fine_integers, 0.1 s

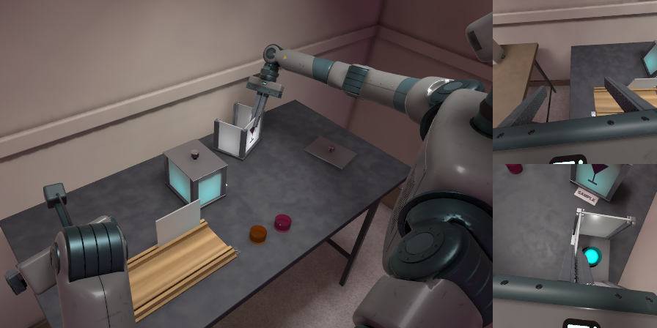R 654 -503 117, 0 52 -86, 100 -1 0, 3. L 646 374 346, 69 -24 -69, -29 -96 4, 128. Camera 204 622 908, 30 -72 -63, -90 -44 8
65408,-50336,11701,-19268,-19016,-5361,324,64604,37363,34580,27259,-3871,11652,12800

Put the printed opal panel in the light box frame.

65471,-50296,11682,-19264,-19009,-5350,2624,64625,37369,34564,27262,-3877,11648,12800
